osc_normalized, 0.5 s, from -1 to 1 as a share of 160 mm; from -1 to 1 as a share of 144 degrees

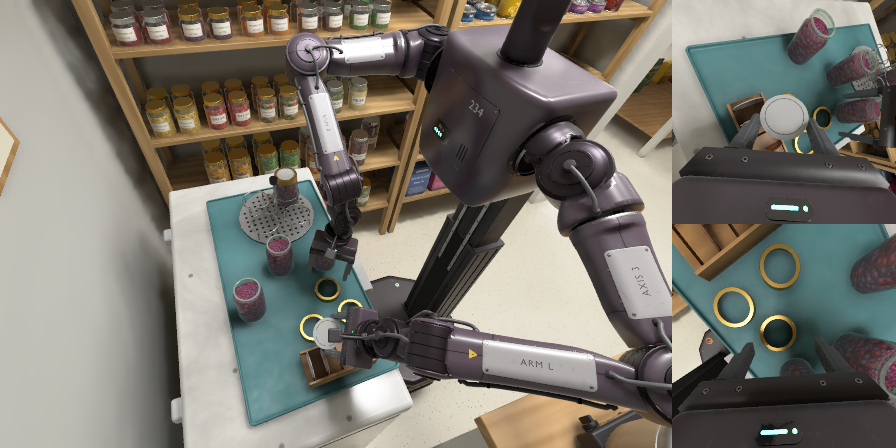R 400 16 944, 19 13 -97, 86 -51 10, 87. L 456 204 1002, 32 -51 -80, -46 -82 34, 66. Base. Camera 599 457 1729, -27 -58 -77, -93 35 7

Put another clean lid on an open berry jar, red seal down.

[-0.032, 0.040, -0.062, -0.010, 0.005, 0.027, -0.57, 0.006, -0.021, 0.045, 0.050, -0.093, -0.208, -0.08, 0.000, 0.000, 0.000]
